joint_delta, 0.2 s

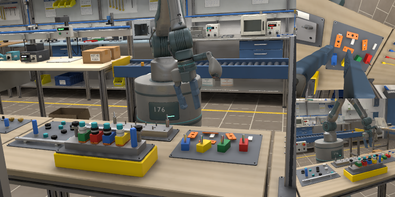R joints -16 27 116 17 33 13, 498 178 132, 3 18 -98, 19 97 18, 34. Torso joints 211. Base. Camera 1765 273 496, -95 -20 -25, -19 98 -6

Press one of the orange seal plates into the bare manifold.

R499495500497505504500 T476 B500500500
